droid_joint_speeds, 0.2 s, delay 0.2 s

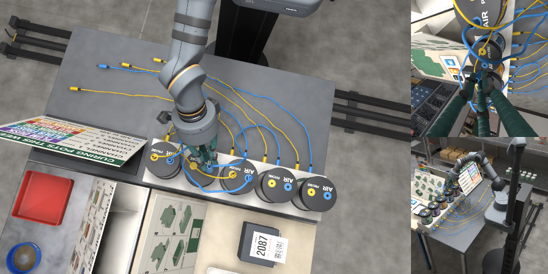R joints 52 -50 33 93 22 39 -160, 672 -57 270, 41 28 -87, -72 -48 -50, 17. Torso joints 835. Base. Camera 769 -69 1058, -20 -1 -98, -19 98 3

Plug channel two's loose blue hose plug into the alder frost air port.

[0.00, 0.00, 0.00, 0.00, 0.00, 0.00, 0.00, 1.00, 0.000, 0.000, 0.000, 0.00]
